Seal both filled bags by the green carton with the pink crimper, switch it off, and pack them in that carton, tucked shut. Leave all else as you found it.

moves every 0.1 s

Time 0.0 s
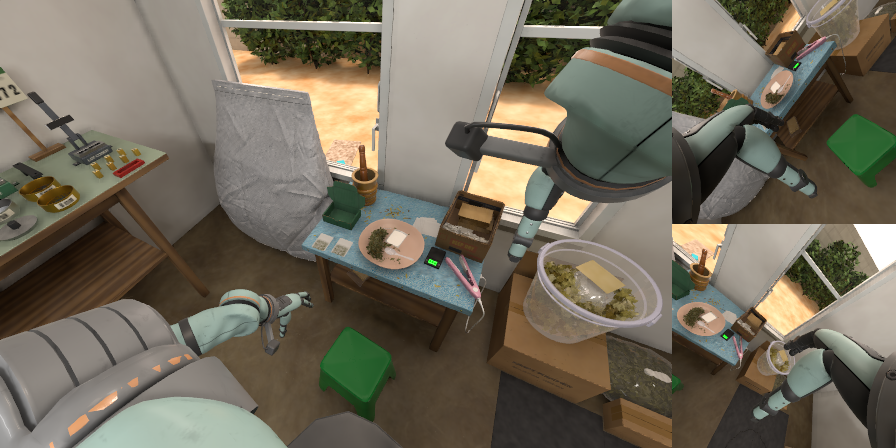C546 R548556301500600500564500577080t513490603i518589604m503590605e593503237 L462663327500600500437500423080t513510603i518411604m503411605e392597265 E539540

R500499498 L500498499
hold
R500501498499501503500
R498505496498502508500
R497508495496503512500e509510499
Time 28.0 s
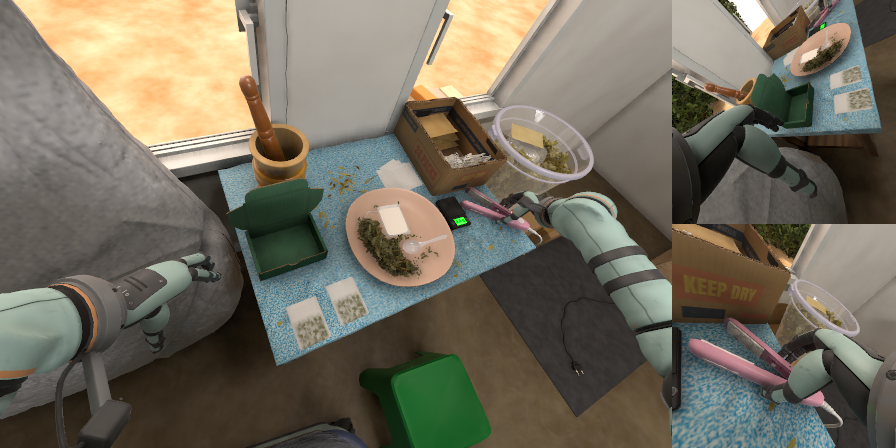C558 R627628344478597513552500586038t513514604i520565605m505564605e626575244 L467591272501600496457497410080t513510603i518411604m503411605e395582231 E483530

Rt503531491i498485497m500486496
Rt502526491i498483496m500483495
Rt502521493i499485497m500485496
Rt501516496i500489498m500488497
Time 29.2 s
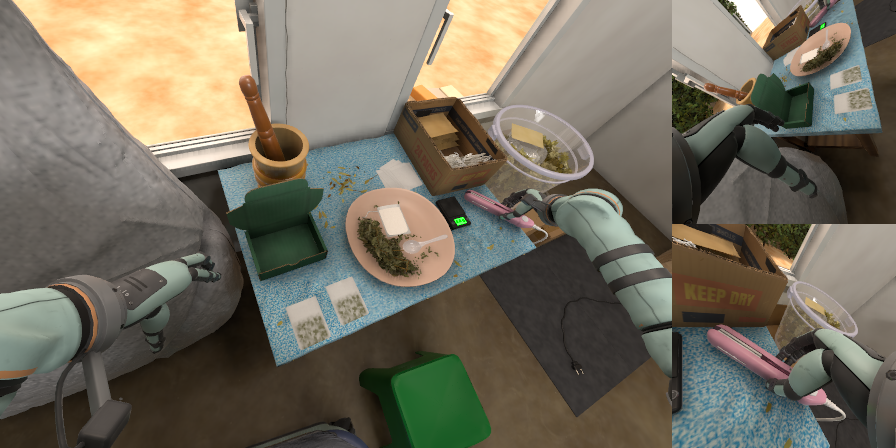C559 R627625344478597513552500586024t513521604i520558605m505559605e627574243 L467591272501600496457497410080t513510603i518411604m503411605e395582231 E483530

R499481499t501520493m500490496
R499487499t502523492i498489497m500488496
Rt502526490i498487496m500487495
Rt502527489m500486494
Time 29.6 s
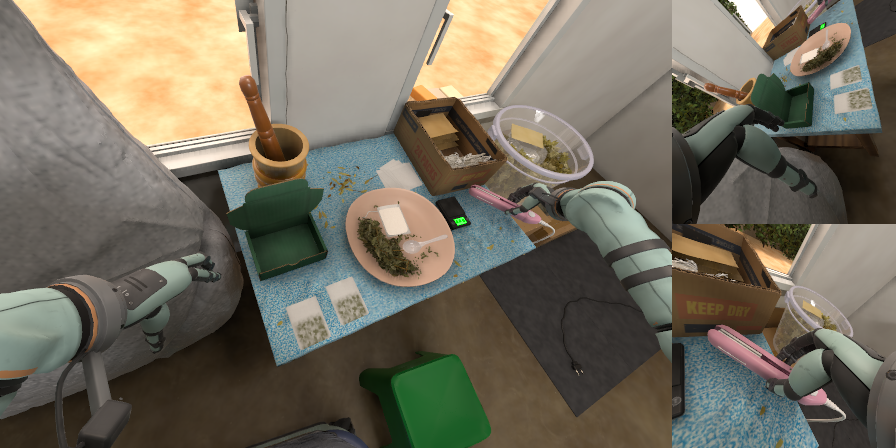C558 R627620344478597513552500586024t513522604i520558605m505559605e628572243 L467591272501600496457497410080t513510603i518411604m503411605e395582231 E483530

Rt502530488i499483495m500483493
R499495498 L503499498
R496480495502497499500 L521505496
R492466491505494497500 L541512495e534515522
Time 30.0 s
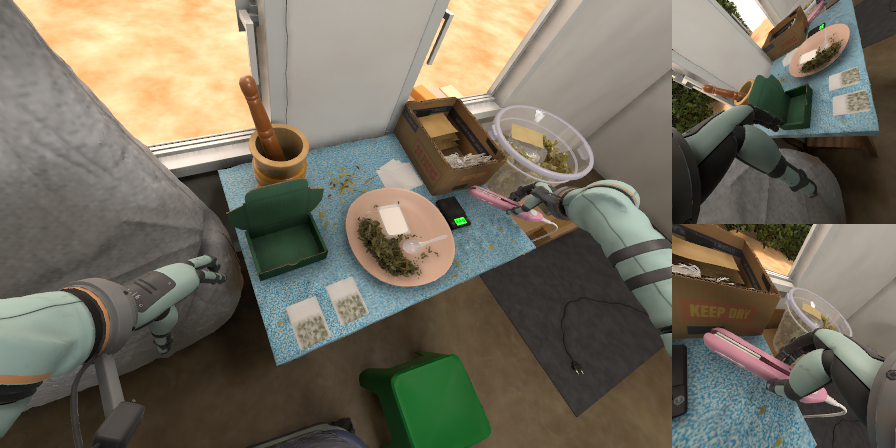C559 R627619343478597514551500586024t512521604i521557605m506559605e629570242 L469592271501600496457497410080t513510603i518411604m503411605e398583234 E483530

R488471486508491496500e507497481 L549515495500497500500e544519524
R485483482509488495500 L547517495500493500500t500498501i500502501m500503500e546519520
R483489481510486494500 L539518497501488500500t500492501i500508501m500508500
R483490481511486494500t505531488i497486496 L530517499501484500500t500489501i500511501m500512500
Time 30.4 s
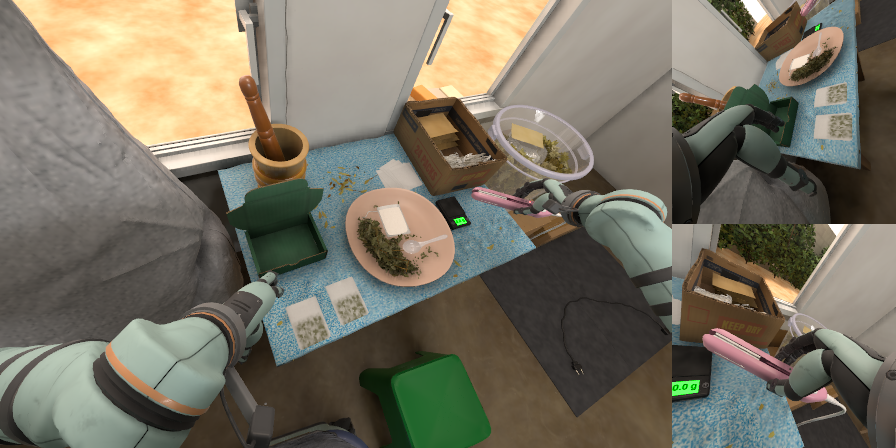C559 R620608336483596524534483593024t511521604i521557605m506559605e631570231 L491601270500600496467496406080t513507604i518414605m503414605e418591243 E483530

R483491480511487494500 L522516500501482500500t500487500i500512500m500512500
R482492479511487494500 L518515500501482500500t500489500i500511500m500512500
R481492479511487496500 L516515501501482500500t500488500i500511500m500512500
R481493478512487497500 L515514501501482500500t500486500i500512500m500512500
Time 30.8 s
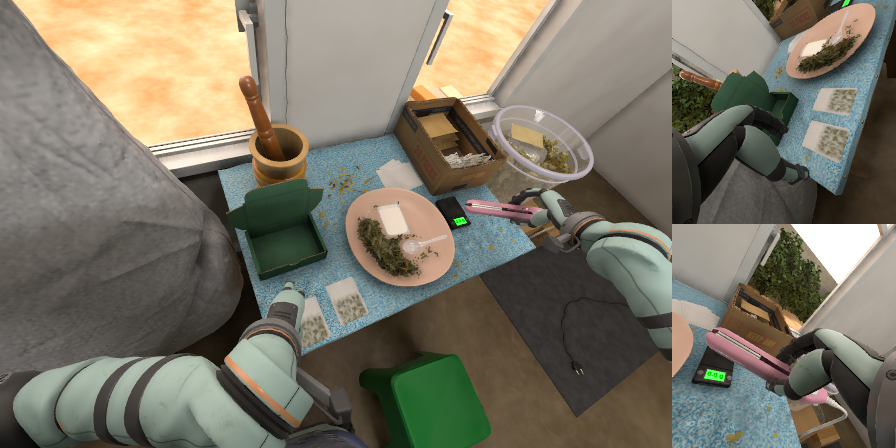C558 R612605328485592537513465593024t513521604i520557605m506558605e631573218 L500609271501600497495497400051t513493605i518429606m504429605e432597242 E483530

R480494476513488498500 L515514500501482500500t500487500i500511500m500512500
R479495475514488500500 L515514501502482500500t500489500i500512500m500512500
R479496474514488501500 L515514501502482500500t500492500i500506500m500505500
R478496474514489501500 L514513501501483501500t500497500i500505500m500505500e533512478
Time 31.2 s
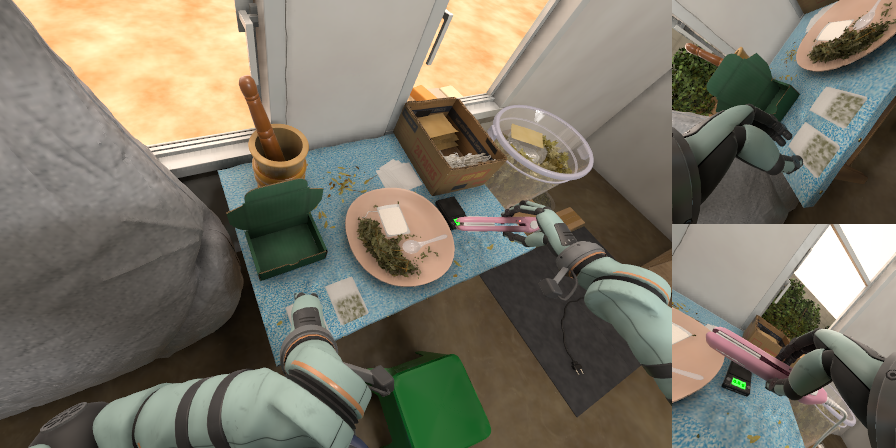C558 R603603318479583552496446584024t513521604i520557605m506558605e630572204 L507616272501600499523499403023t513479605i518443606m504443605e447605233 E483530

R477498474514490502500 L508507500501490501500t500501500m500501500e521507485
R477500473515490502500 L502501499501497500500t500495498i500506498m500503499
R476501472515490503500 Lt500498500i500501500m500501500
R476502471515491504500 Lt500495499i500503499m500502499
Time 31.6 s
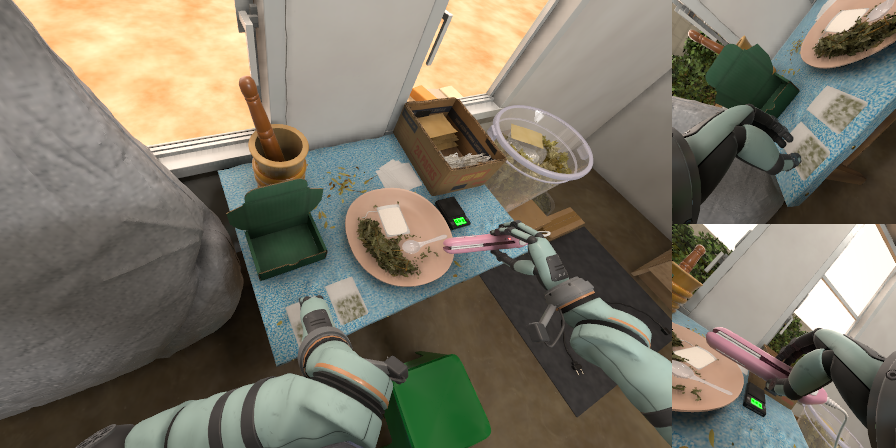C558 R592603307468569566486428568024t513521604i520557605m506558605e629568195 L510619272500600499532499405017t513476604i518447605m504445605e453607229 E483530

R475504470515491504500 Lt501491498i500505499m500503499
R474505470516491504500 Lt500501500i500499500m500500501
R473507470516491505500 Lm500499501
R473509469515491505500
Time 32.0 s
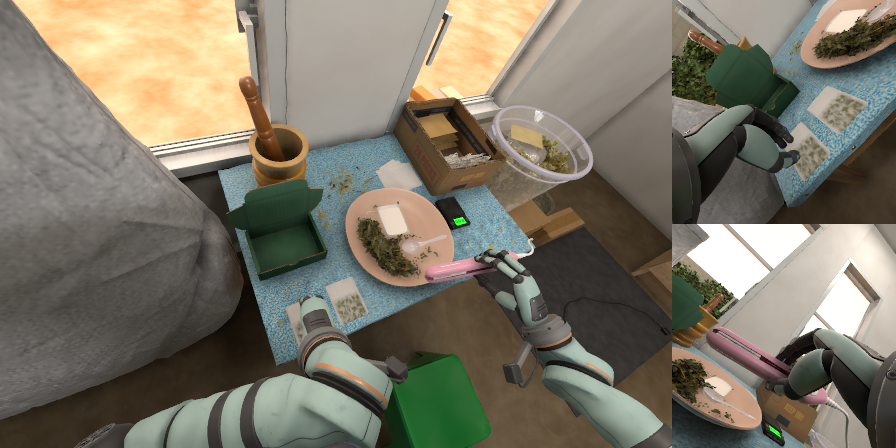C558 R582604296458551575483415549024t513521604i520557605m506558605e626570190 L509619272500600500532500405012t513472603i518448605m504446605e453607229 E483530

R472511468515492505500
R471513468515492506500
R469515467515492507500
R468518465514492507500
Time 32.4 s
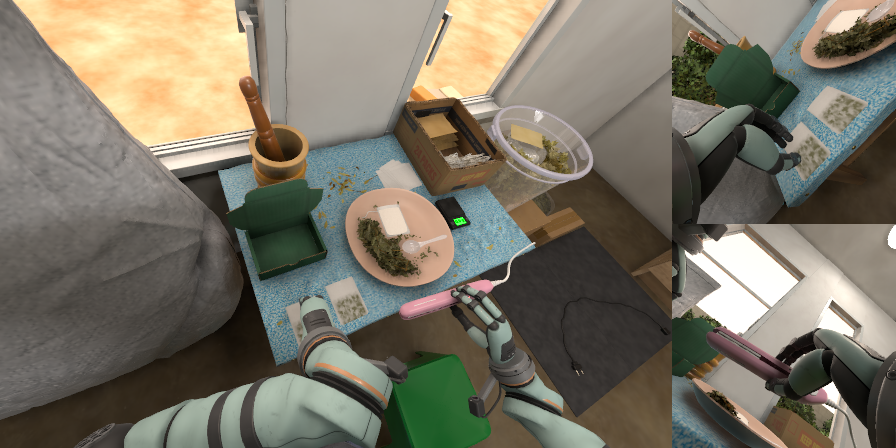C558 R568609280444525579488403523024t513521604i520557605m506558605e619579187 L509619272500600500531500405017t513476604i518446605m504445605e453607229 E483530

R468521465513493508500
R467523466512493509500
R466526469510494508500
R465530473507496505500
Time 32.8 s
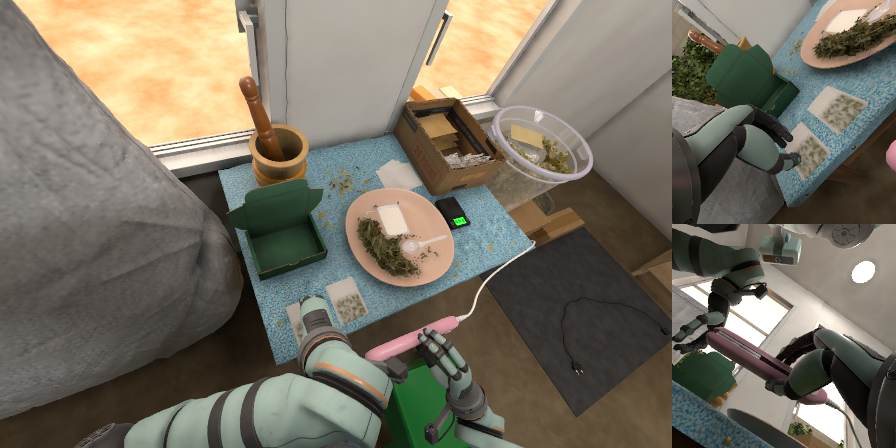C558 R554619266436503577499400503024t513521604i520557605m506558604e607591186 L510619272500600500531500405017t513476604i518446605m504445605e453607229 E483530

R464534478503497502500
R467533484
R480520491500498500500
R492506496
